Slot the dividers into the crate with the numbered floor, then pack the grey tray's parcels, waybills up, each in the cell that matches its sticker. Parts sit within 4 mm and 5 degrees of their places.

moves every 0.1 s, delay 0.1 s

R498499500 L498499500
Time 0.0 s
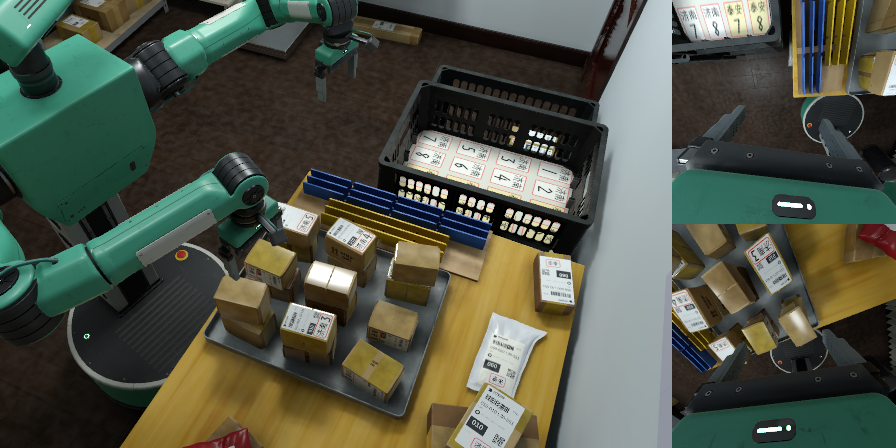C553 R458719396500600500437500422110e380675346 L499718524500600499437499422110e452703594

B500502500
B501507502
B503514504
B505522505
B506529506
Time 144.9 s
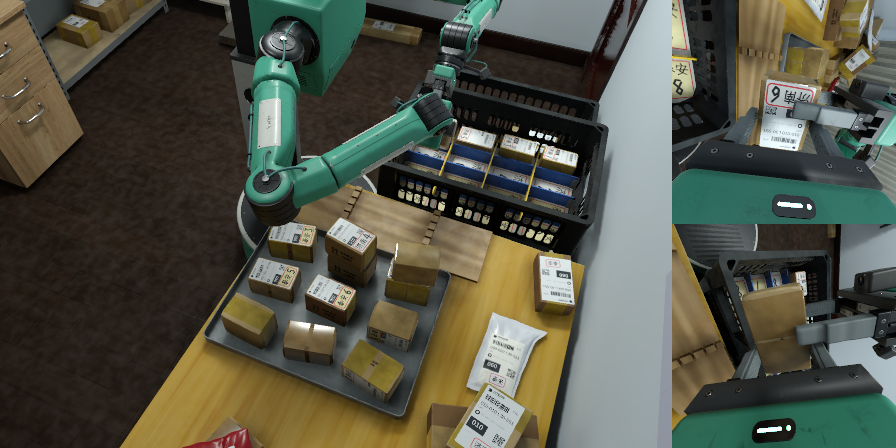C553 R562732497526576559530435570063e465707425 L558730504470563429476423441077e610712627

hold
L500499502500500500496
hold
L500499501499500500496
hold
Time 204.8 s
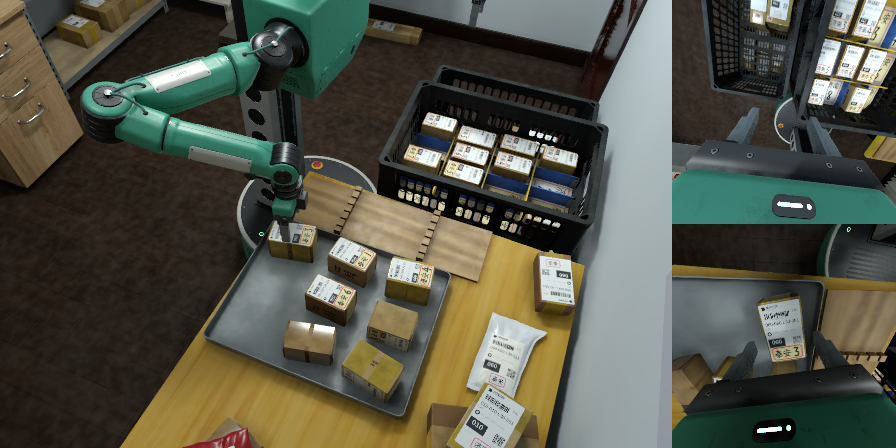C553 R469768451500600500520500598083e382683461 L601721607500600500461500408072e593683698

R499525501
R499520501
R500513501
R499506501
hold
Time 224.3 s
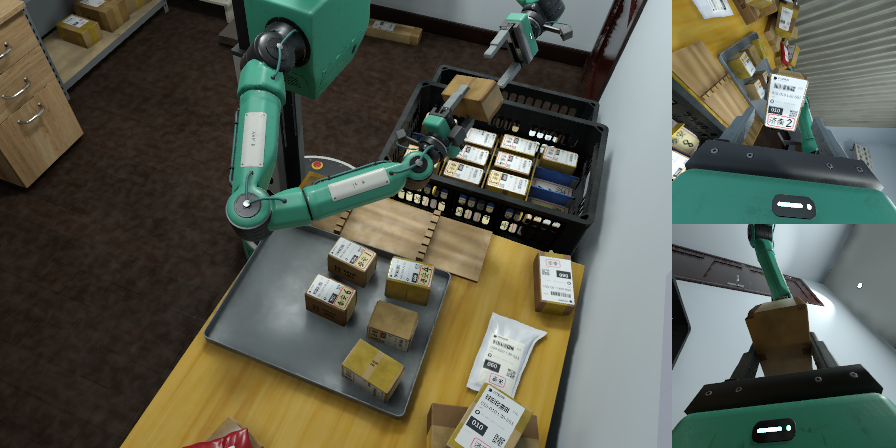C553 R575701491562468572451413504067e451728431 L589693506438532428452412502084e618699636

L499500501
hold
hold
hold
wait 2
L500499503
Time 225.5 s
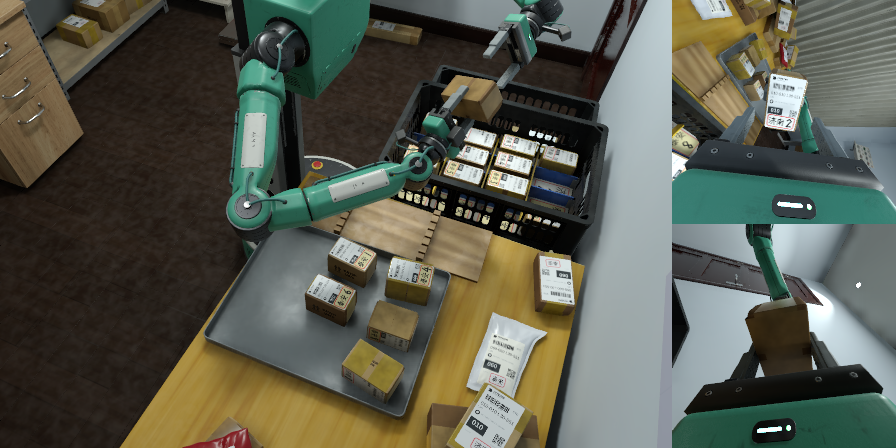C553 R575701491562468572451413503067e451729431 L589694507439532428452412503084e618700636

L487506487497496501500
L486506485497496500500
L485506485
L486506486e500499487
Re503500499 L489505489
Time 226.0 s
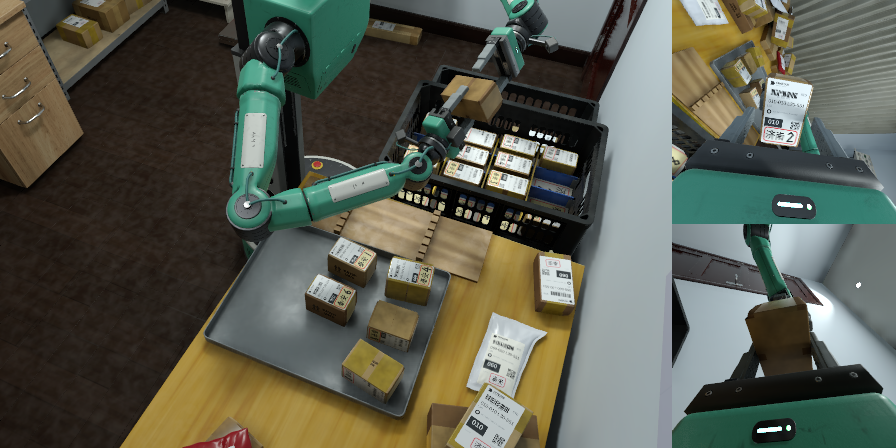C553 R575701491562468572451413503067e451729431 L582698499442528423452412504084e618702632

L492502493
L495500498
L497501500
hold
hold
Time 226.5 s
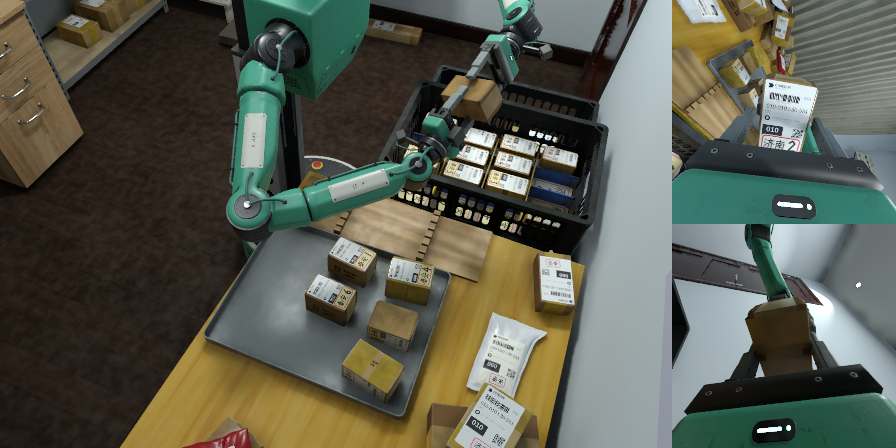C553 R575701491562468572451413503067e451729431 L579699495442528423452412504084e617701628

hold
L500499502500500500496
hold
L499499502500500500496
hold
L499498501500500500496
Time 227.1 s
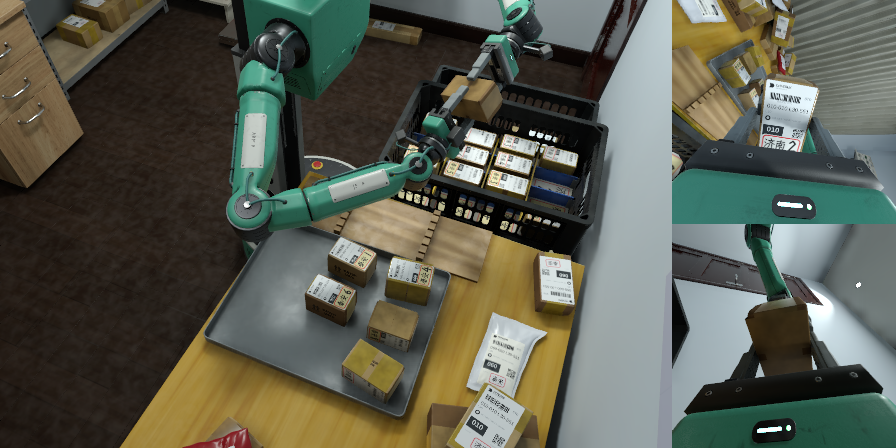C553 R575701491562468572451413503067e451729431 L579699495442528423452412503078e617701628

hold
L500499502499500500496
hold
L499499502500500500496
L499499501
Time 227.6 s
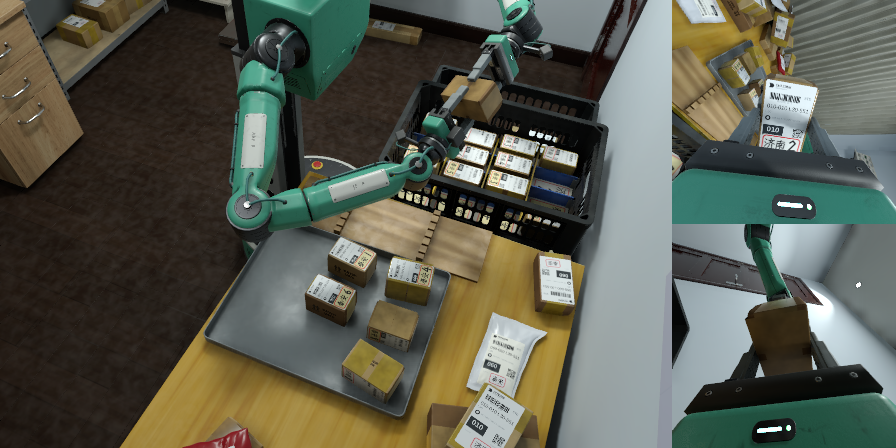C553 R575701491562468572451413503067e451729431 L579699495442528423452412504070e617702629

L499499501500500500496
hold
hold
hold
R500498502500499500516
hold
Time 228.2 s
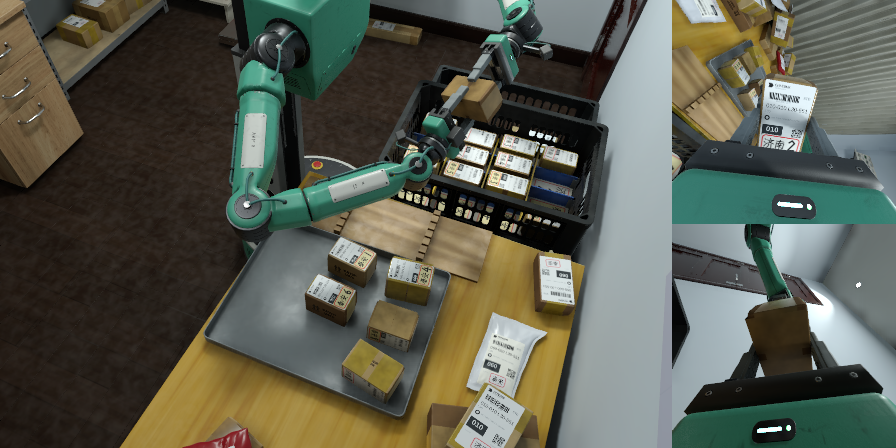C553 R575701491562468572451413503067e451729431 L579699495442528423452412504067e617701628

hold
R499500501
R496501498
R491503492
R486505485
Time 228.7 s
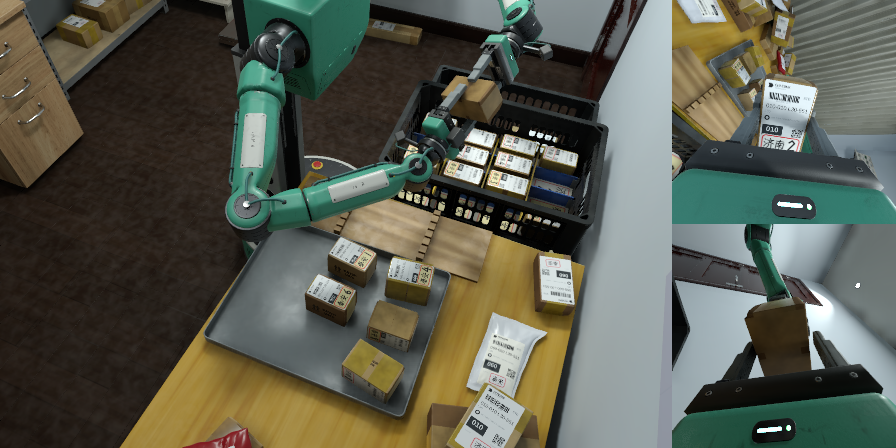C553 R574702490561468572451413503083e451729431 L579699495442528423452412504067e617701628

R481506479498501501500
R477506477493500507500 L503502502501499500500
R475505477486499515500 L509508504504499499500
R471511473481500520500 L518516507508498498500
R466522467479500520500 L528525510512497497500
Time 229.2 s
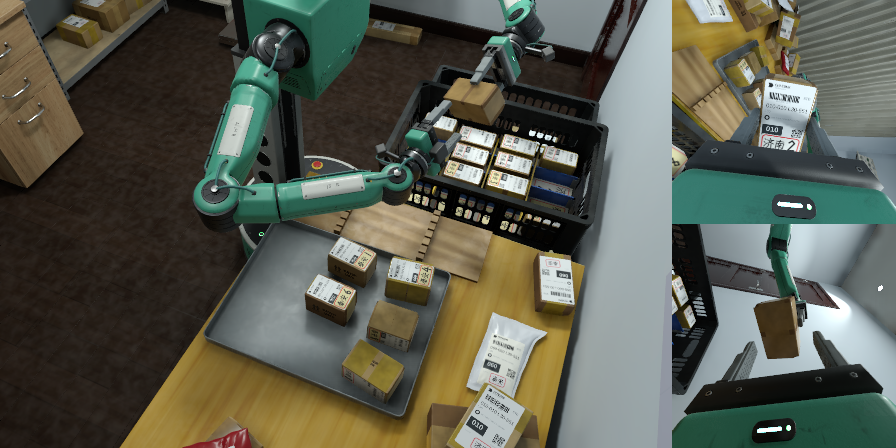C553 R561707476565494576469407520083e432713430 L583704496444534424451413497067e618700630

R463530464480500520500 L536532511515497496500
R462532463481500520500 L542537512517496495500
R462533463481500520500 L545539513518494495500e499486499
R462532463481501519500e482489507 L545539514518493494500
R461531462481501519500 L545539515518493494500
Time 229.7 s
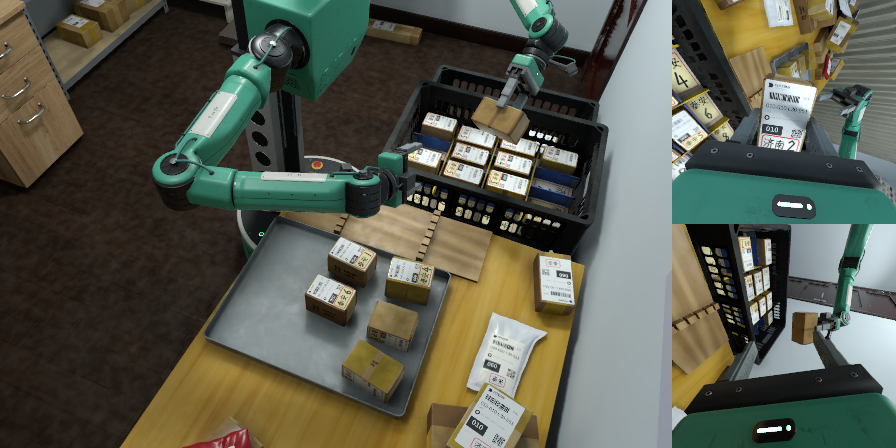C553 R542723456560540569501413550083e418704434 L604722502453559434446422469067e617695630

R460531462480501519500 L545538515518493494500
R460532462480501519500 L545540514518492493500
R460530461481501519500 L545538514517492493500
R459530460481501519500 L545538515517492493500
R460530461480501518500 L545538515517491492500
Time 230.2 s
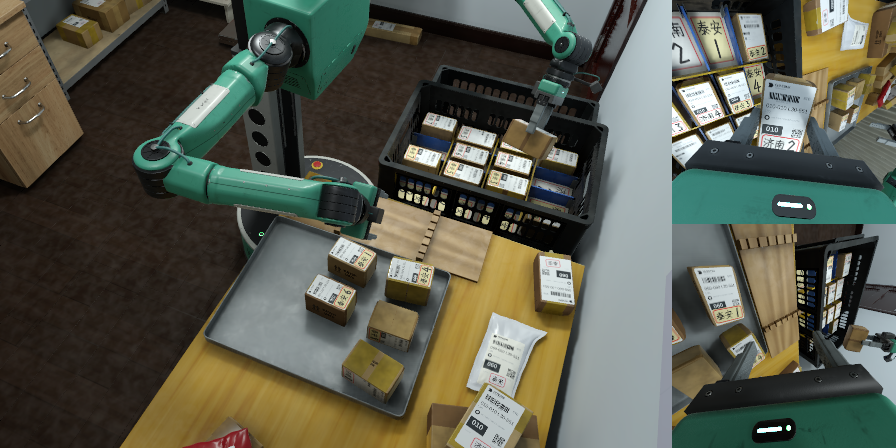C553 R519740434539580545530443576083e409699438 L629745509470583453445445437067e617691624

R460529461480501518500 L545537514516491491500e495501473
R460529461480501518500 L545537514515491491500e494503469
R465529466481501517500 L543539514515490491500
R472528473484501515500 L538542513516490490500
R482524482488501511500 L530541510514491490500
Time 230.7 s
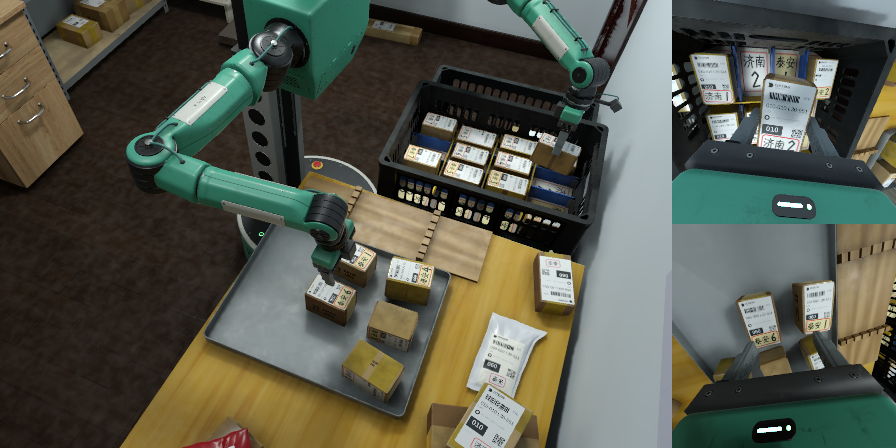C553 R496759411507599508546489588083e405698440 L656770517493598481453480414067e613695606

R490518491492500507500 L520538508512492491500
R496510498495500504500 L511530506509494493500
L504520503505496495500
R499500502 L500511501503498497500
L499504501
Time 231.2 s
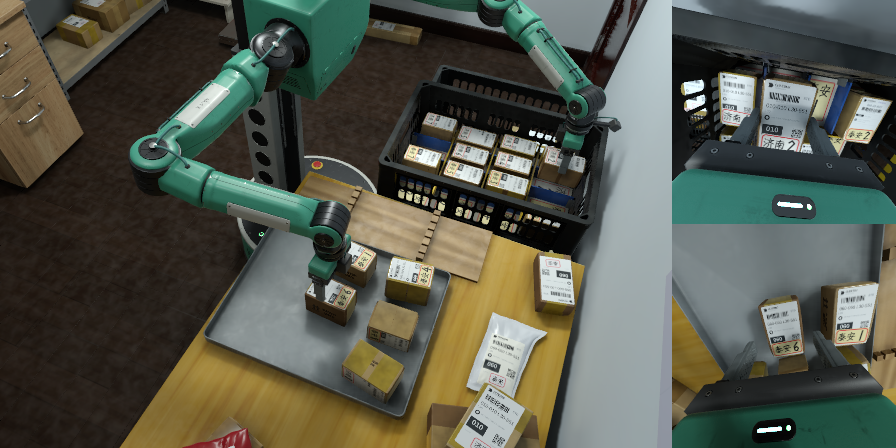C553 R494764408500600500547500588083e406698439 L663784520505600496461498408067e610702596

L499500501
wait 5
L499498501
hold
L499498501
hold
L499498501
R500500501 L499499501
R500508502 L499505502499500499500e499502497
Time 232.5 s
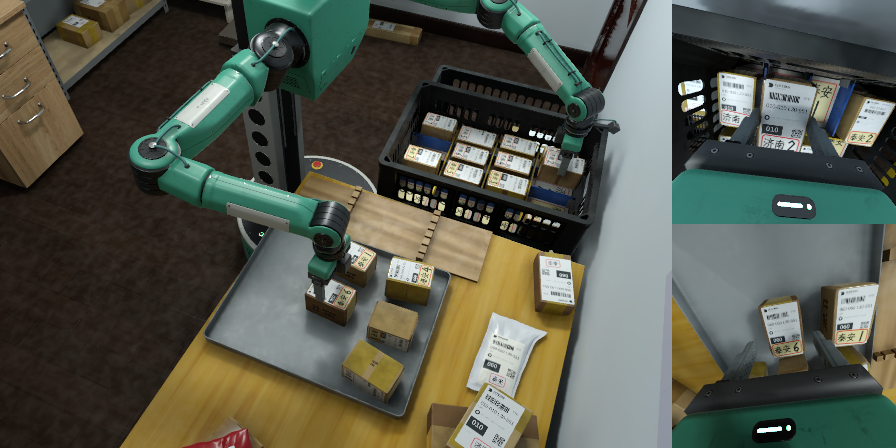C553 R494764408500600500547500588083e406698439 L663785519505600497461499408067e609703595

R500516502499499499500 L498513502e498506497
R500522501 L498520502e496513495
R500525501 L498524501499501500500
R500522501 L499522501
R500516501 L500518502
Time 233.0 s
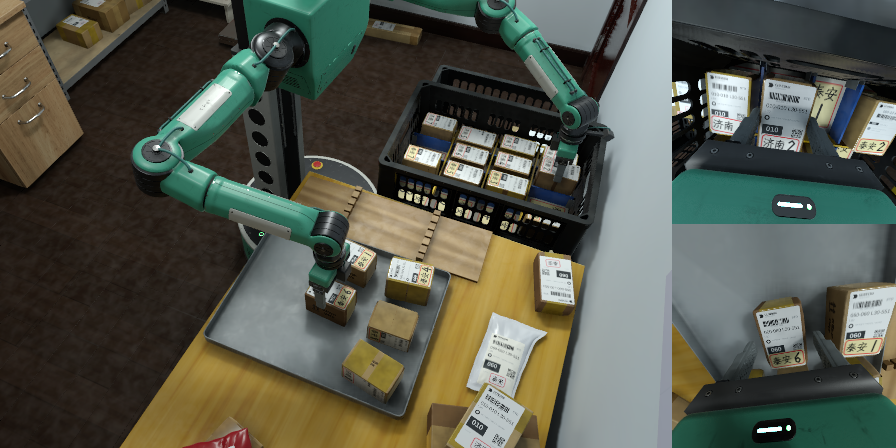C553 R494774408501600500546500589083e407699439 L663794519506600495461498408067e609708594

R500508501 L500513502
L499510501
R499499502 L499505501
hold
hold
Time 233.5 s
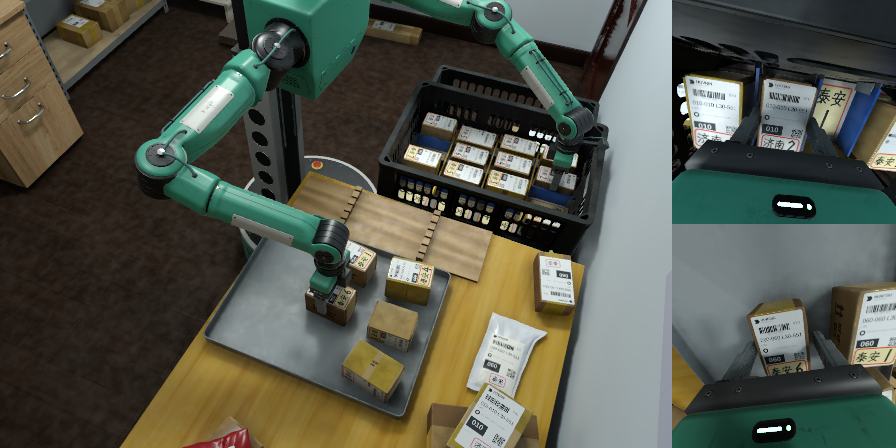C553 R494779408501600500546500589083e408700438 L663802519506600495460498408067e607713592

hold
R500498501500500500496 L499498502500500500510
L499498501500500500505
R499499501500500500496
R499499501
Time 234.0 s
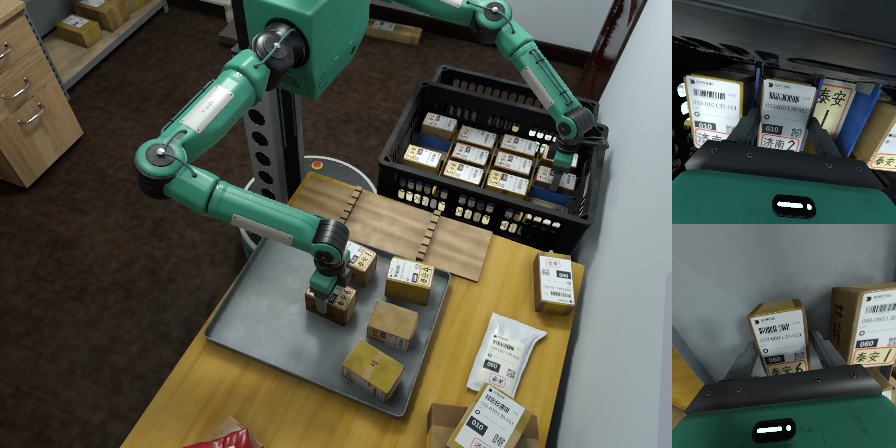C553 R494779408501600500546500589075e408700438 L663801519506600495460498408072e607713592

R500499501500500500496 L499500502
hold
R500498501500500500496
hold
R499498501499500500496
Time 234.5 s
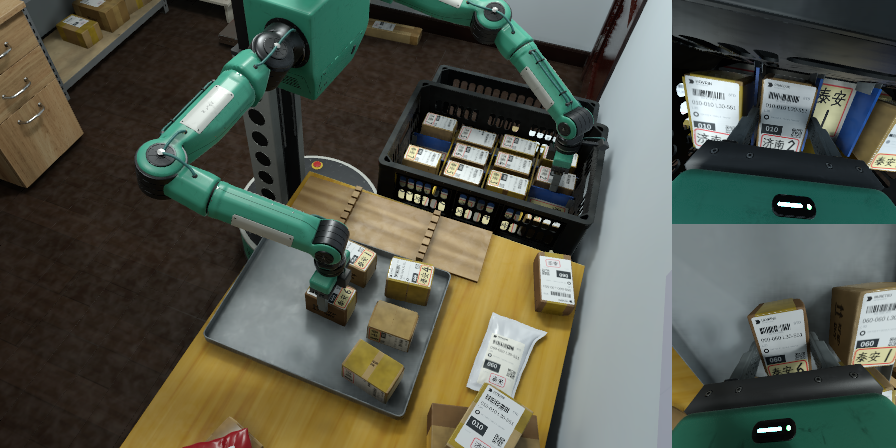C553 R494779408501600500546500589068e408700438 L663802519506600495460498408072e607714592

hold
R500493502 L499494502
R500485502 L499485502
R499473501 L499474501
R499460501500498500500 L499465501e504478502
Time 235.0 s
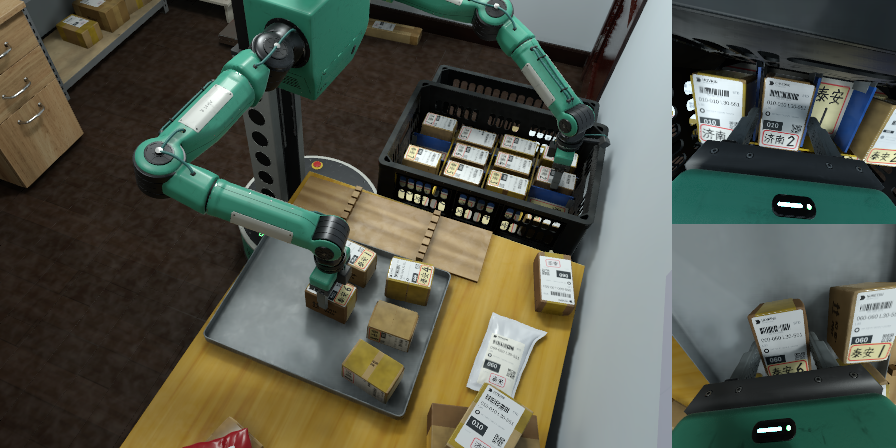C553 R494775408501600499546500589067e408700438 L663797520506600495460498408072e608712593

R503453504500491500506 L496460507
R508451510500479501500 L489457517501500501500
R516457519499471501500 L481458527501500502500
R526467529499468500500 L476461536501500502500e510462545
R534476537500468501500 L472465541e507463547
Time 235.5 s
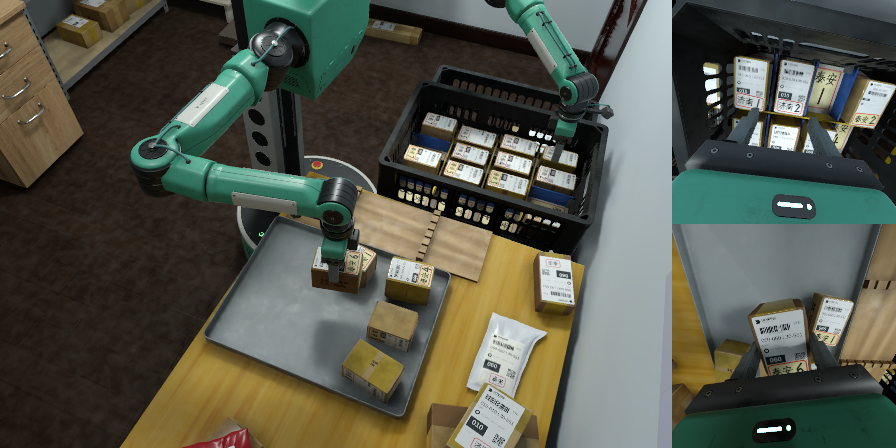C553 R499752414500600498513501599067e408698438 L657775528505600496460499408072e613694606

R538482541500468501500e536511484 L470467543e503466550
R539485544500467500500 L470468544500500502500e500471549
R539485545499467500500 L470468544e497475548
R540486544499468501500 L470468544e494478547
R540486544500468501500 L470468544501500501500e491480546
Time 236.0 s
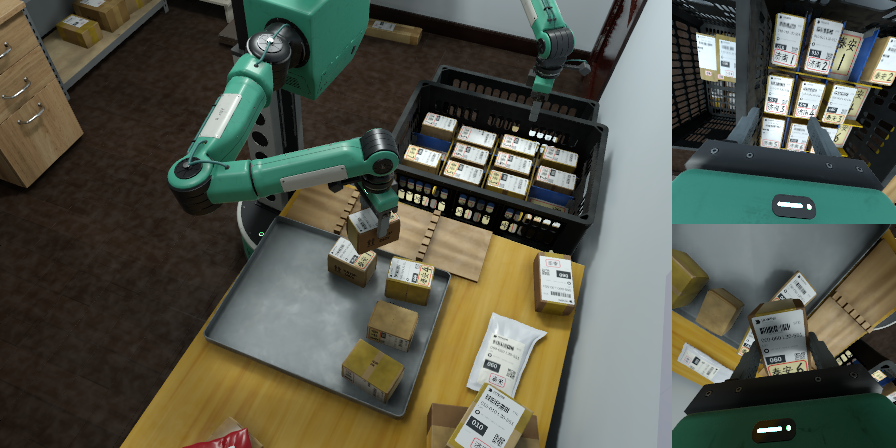C553 R523742439500600497446502584067e433705429 L639756553504600496460498408072e614672641

R540485544500468501500 L470469543e489483545
R540485544500468501500 L470468543501500502500e487486545
R540485545500467501500e560492498 L470468544e485489546
R539485545500467501500e557479502 L471468544e483493544
R539485545500468501500e555472505 L471467544501499501500e481496545
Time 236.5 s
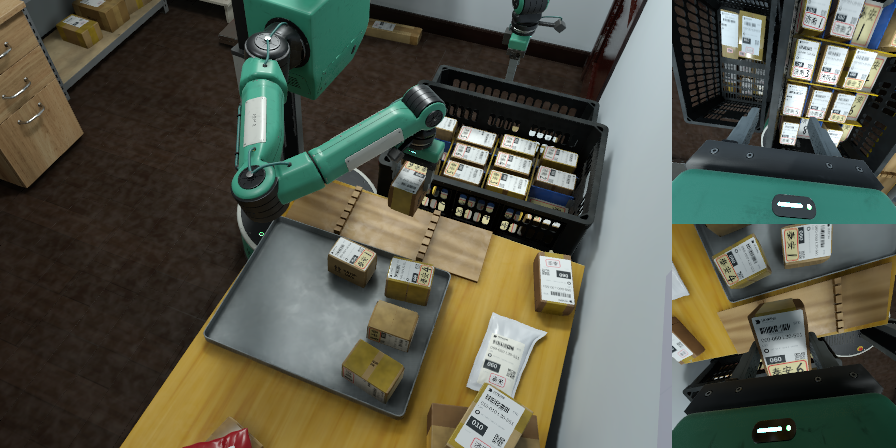C553 R546734464499600496407500536067e465702427 L623738577502600497460499408072e605664668

R539486543500468501500e556475510 L470468543e479498544
R539485543500468501500e555473514 L470468543501500501500e477500543
R539485544500468501500e554476519 L470469543501500502500e477505541
R539486544500468501500e553474523 L471473540
R539487543501468501500e552479527 L475480535501500501500
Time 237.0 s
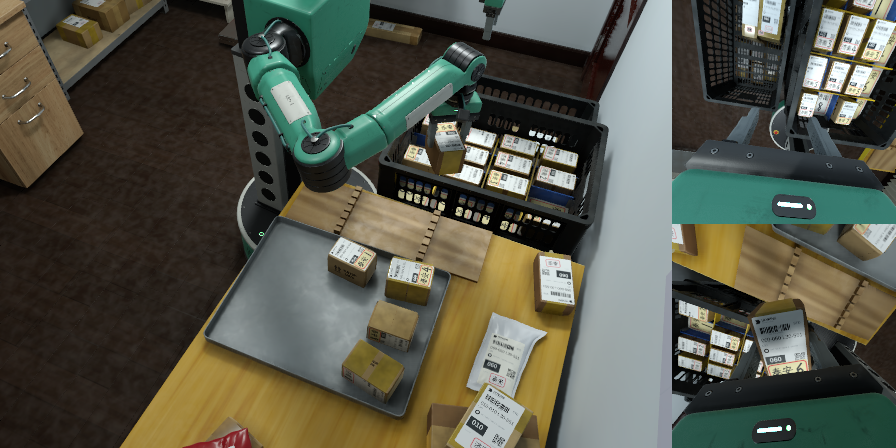C553 R566727485498600495402498480067e490691433 L608723598501600498461499408072e595665688

R537494540501467501500e549491528 L481491526
R534508538501467501500e544502527 L488501515501500502500
R527526529500471501500e534514521 L494505507
R516545517500476501500e520525511 L497503502
R507557508501482500500 L497500500501500500500
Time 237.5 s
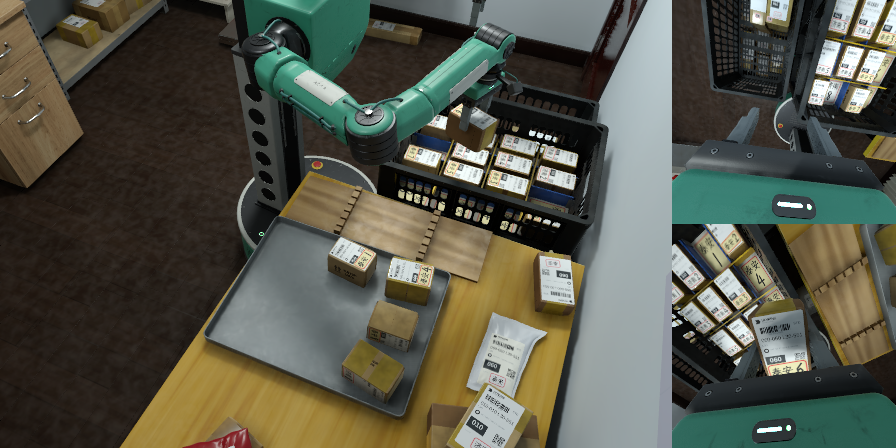C553 R585733505498600495430495428067e515687447 L601721608499600499461499408072e588671700

R501561502501486500500
R498562500500488500500
R498561500500489500500
R498556500500490501500
R498549499500491501500
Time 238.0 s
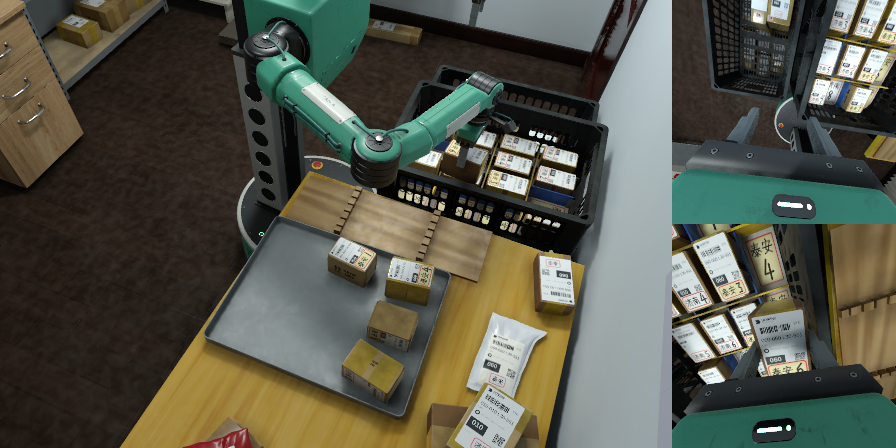C553 R586767507498600495451494413067e517705448 L601721608499600500461499408072e588671700

R498537499500493500500 L499499499
R498524499500495500500
R499512500
R499504500500499499500
hold
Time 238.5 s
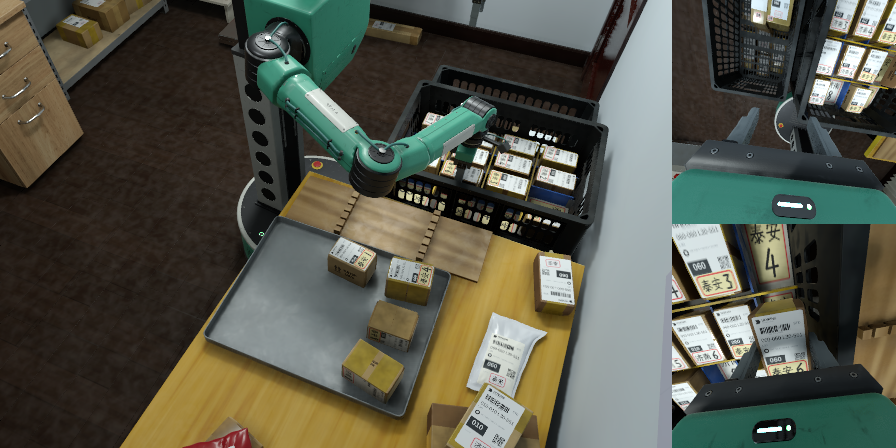C553 R586783506498600494460494408067e518714450 L601721608499600500461499408072e588671700

R499499499500500500500
hold
hold
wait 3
R498499499 L498499499
hold
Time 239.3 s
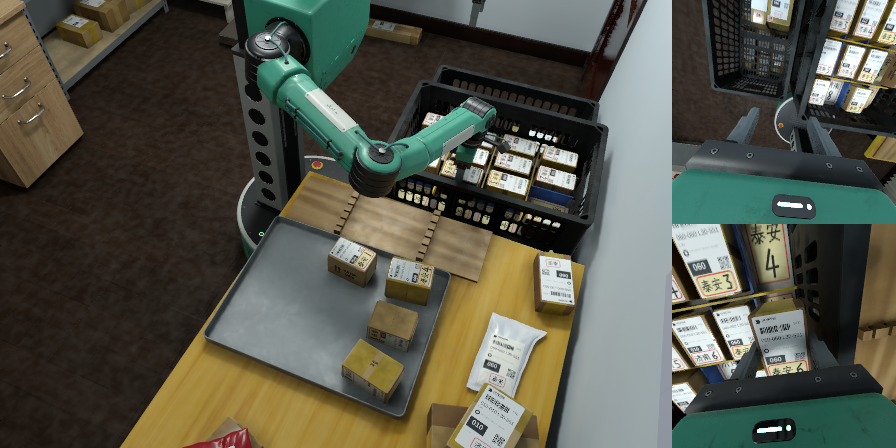C553 R586783506498600494461494408067e518714450 L601722608499600500461499408072e588671700

R498499499 L498499499
hold
hold
R499506499
R499515499
R499522500
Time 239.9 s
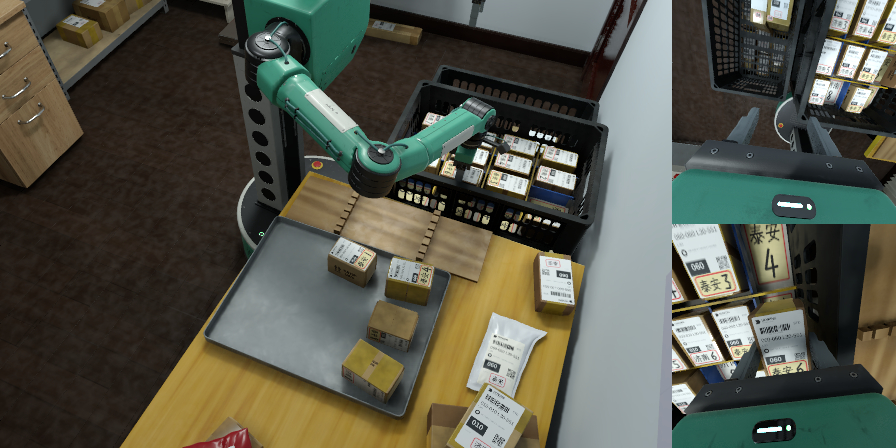C553 R586784506498600494461494408067e517715449 L601722608499600500461499408072e588671700

R500524500
R499522500
R499519499
R499515499
R498511500
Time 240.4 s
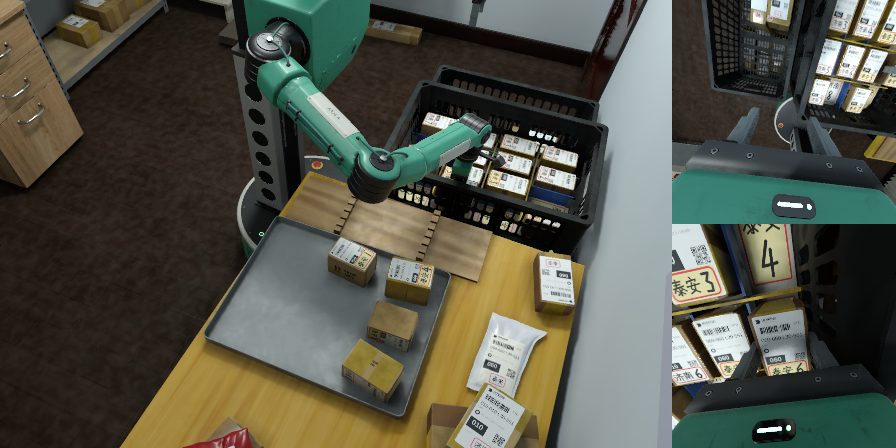C553 R586797506498600494460494408067e517721451 L601722608499600500461499408072e588671700

R499505500
hold
R499499500
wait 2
R499500499500500500510
R499500499500500500505
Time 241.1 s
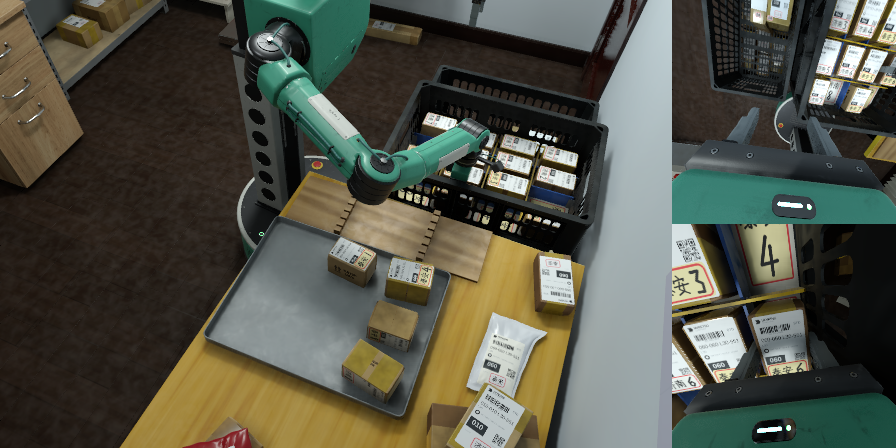C553 R586800506498600494461494408067e517723452 L601722608499600500461499408072e588671700

hold
hold
R499494500
R499485500
R499476500
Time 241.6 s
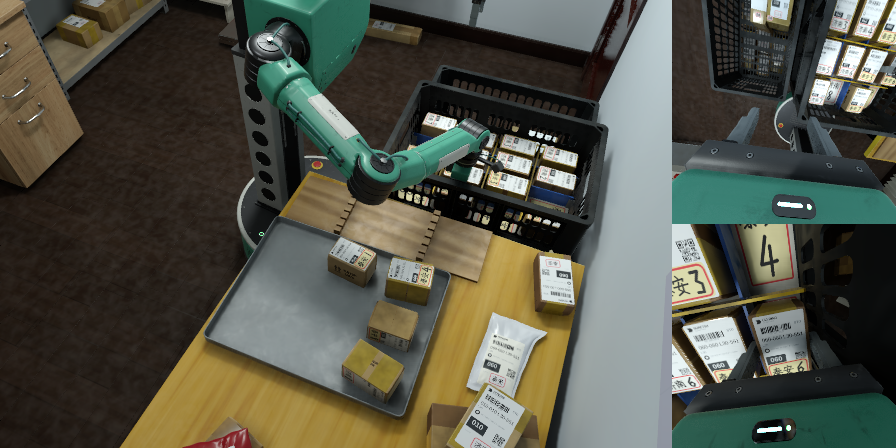C553 R586800506498600494461494408072e517723452 L601722608499600500461499408072e588671700

R498467501500501500500
R498459501501507500500
R498452500501516501500
R497449499501523501500
R495449498501528502500e499476496
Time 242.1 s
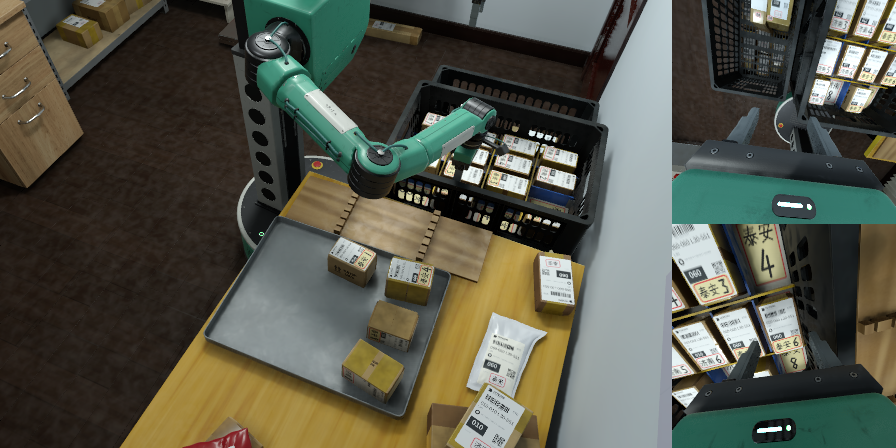C553 R586780506497600495450495414072e517714449 L601722608499600500461499408072e588671700

R491454494501531503500
R487463489500531503500
R481473484500530503500
R476482480500530503500
R473490475499531503500
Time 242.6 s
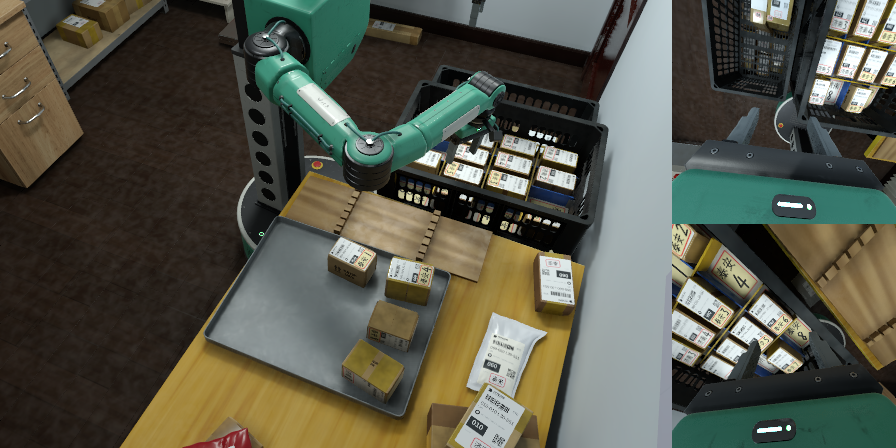C553 R580758502491600500411492455072e512703444 L601722608499600500461499408072e588671700

R469497472498531504500
R467500471498531504500
R467500471498530504500
R468500471498530504500
R468500471498530505500e464497487 Le501499498
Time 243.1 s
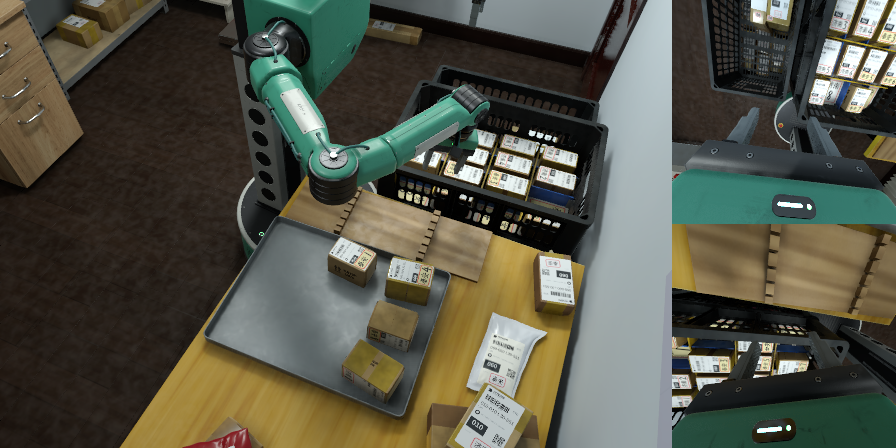C553 R564756487486599504402485513072e493703434 L601722608499600500461499408072e588671700

R467500471497530506500e465495489
R467500471497530506500
R468500471496530505500
R468500471496530506500
R467500471496530507500
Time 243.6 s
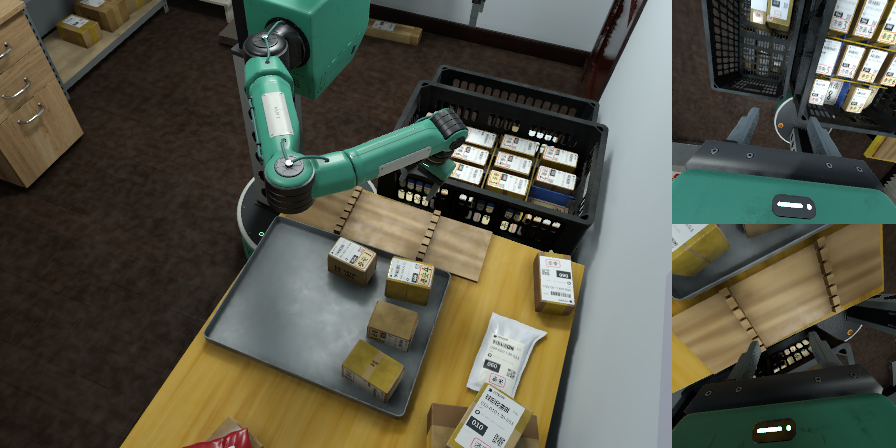C553 R546756470480598509427479566072e472701428 L601721608499600500461499408072e588671700

R468500471495529507500
R468500471494529507500
R468500471494529507500
R468500472494529507500
R468500472494529508500e471496502 Le501499498
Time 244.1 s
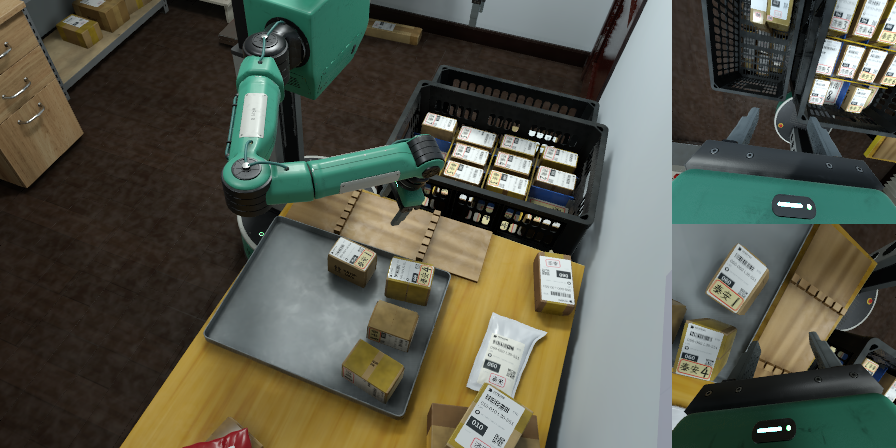C553 R528757454474596514478480596072e451701427 L601721608499600500461499408072e588671700

R468501472494529508500
R469501473493528508500
R473505476493525508500
R479509481494521507500
R485511488496516505500
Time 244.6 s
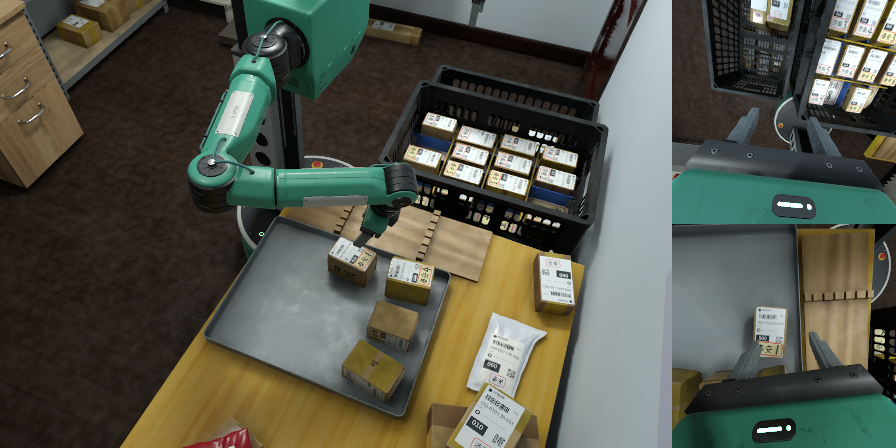C553 R511758439469593518534493594072e436700428 L601721608499600500461499408072e588671700

R491511494497511503500
R496508498498506502500
R499503500
hold
hold
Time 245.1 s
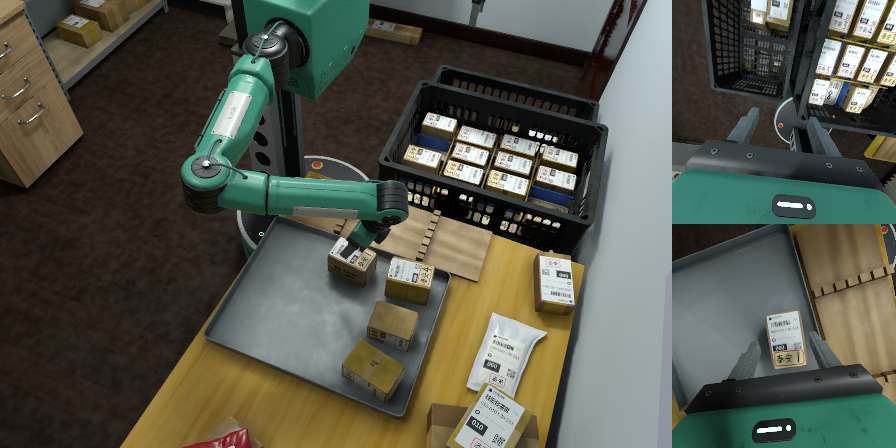C553 R507763435467592520551500586072e433702429 L601721608499600500461499408072e588671700

hold
hold
R500499501
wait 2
R500506502500500500511
R500513502
R499518501499501500500
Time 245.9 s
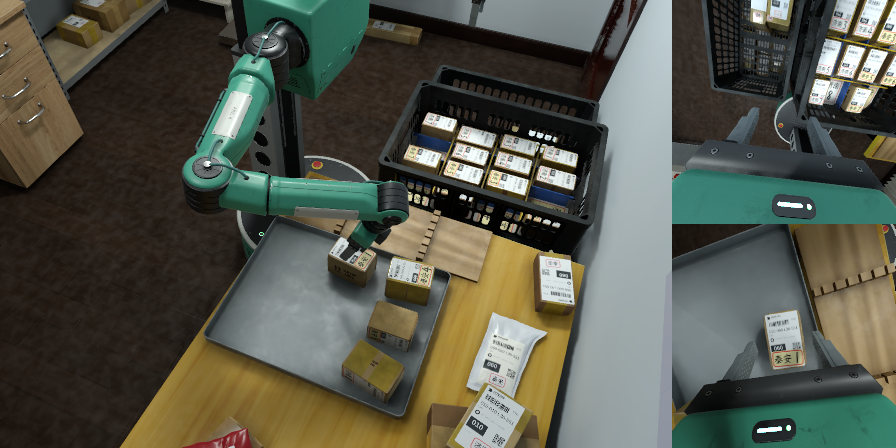C553 R507765435467592520551500586083e433702429 L601721608499600500461499408072e588671700

R499520501
R499521501
R500521501
R500516501
R499510500
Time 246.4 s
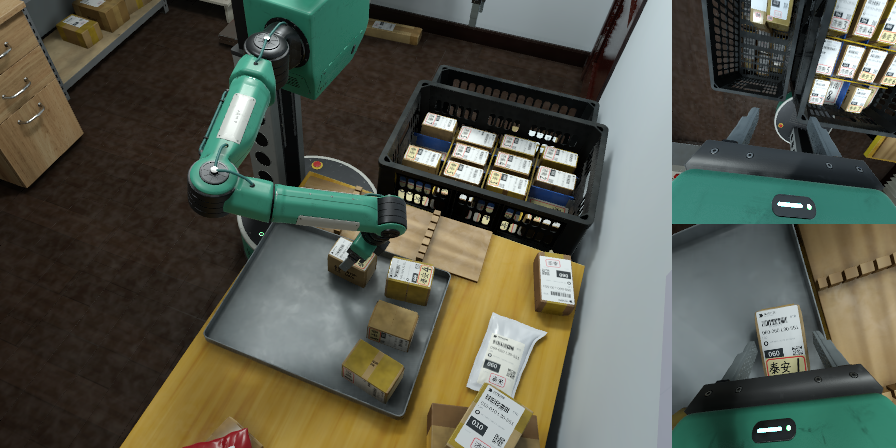C553 R507777436467592520551500586083e435704429 L601721608499600500461499408072e588671700

R499505500
hold
hold
hold
R499499501500500500496
hold
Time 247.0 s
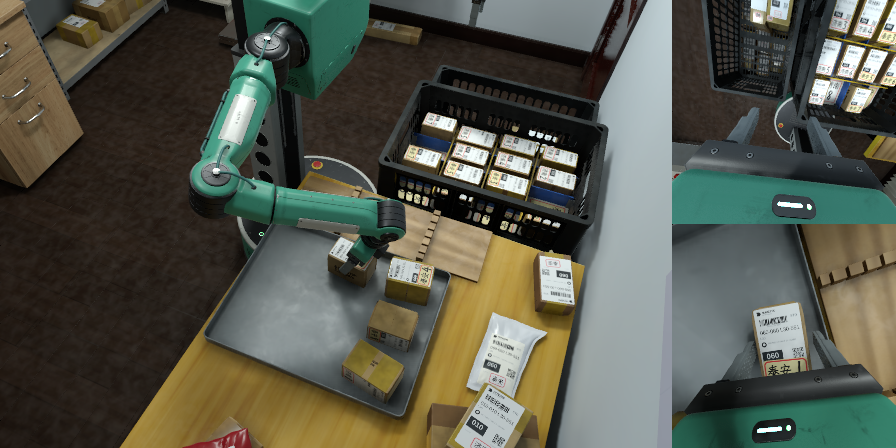C553 R507779435467592520551500586083e435705429 L601721608499600500461499408072e588671700

R500499501500500500496
R500499501500500500496
hold
R499499500500500500496
hold
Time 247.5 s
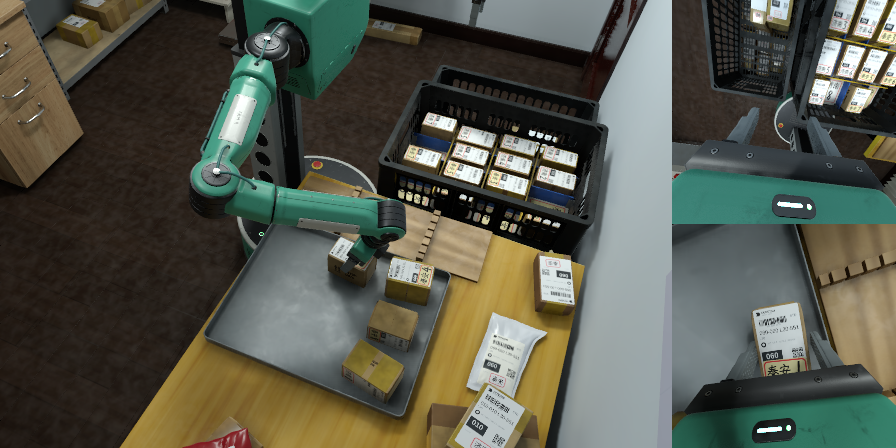C553 R507779436467592520551500586071e436705429 L601721608499600500461499408072e588671700

R499499501500500500496
hold
R500499501500500500496
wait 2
R499495500
R499486500
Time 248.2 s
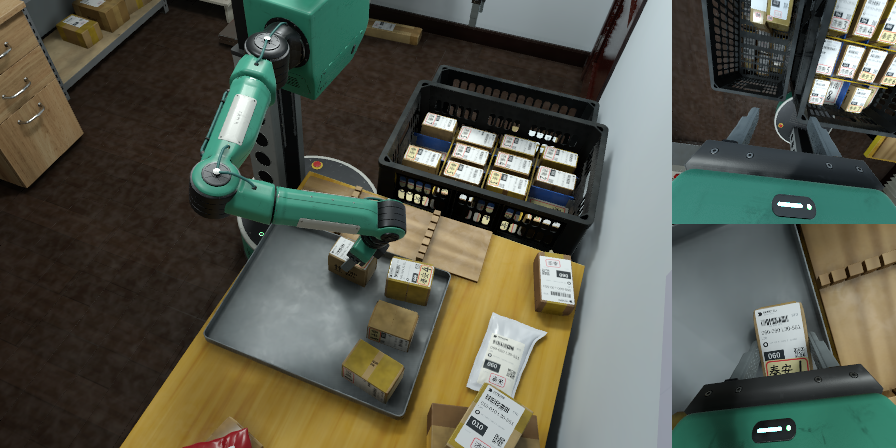C553 R507779436467592520551500586067e436705429 L601721608499600500461499408072e588671700

R500474501e497492500
R500462501500499499500e497489500
R503456502501493497500e498490500
R509454504503483494500e501491500
R521461510505476491500
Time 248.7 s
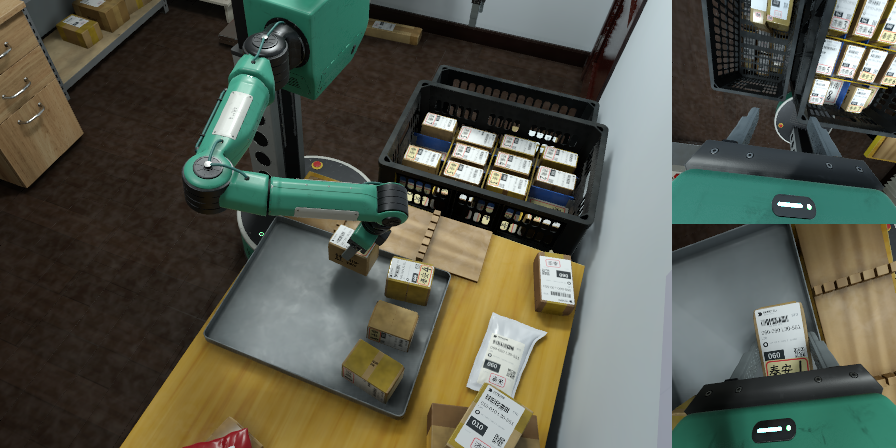C553 R509761436469593518544497590067e433700429 L601721608499600500461499408072e588671700

R535474516505473489500
R546485521505471489500
R553492524504471489500
R555496525503472489500
R555498526503472490500e549498500
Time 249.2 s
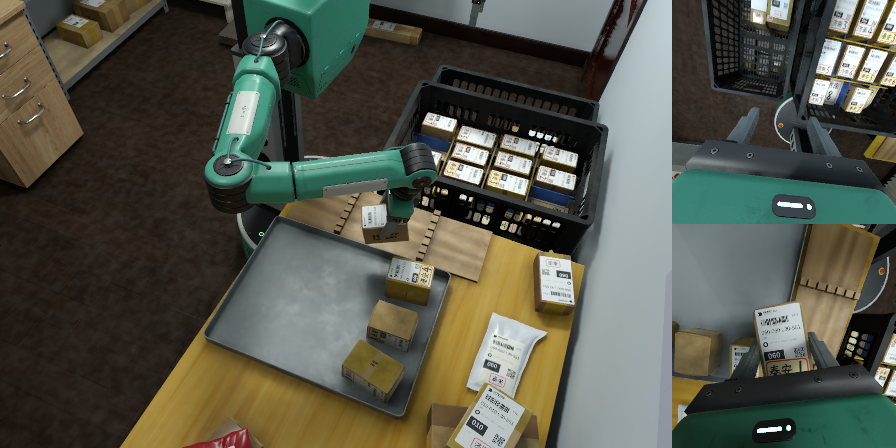C553 R532751446480597512490486598067e454699426 L601722607499600500461500408072e588670700

R555498526502472490500e549497502
R555497526501472490500e549500505
R555497526500472491500e550501508
R555498525499471491500e550501511
R556497525499471491500e549498514
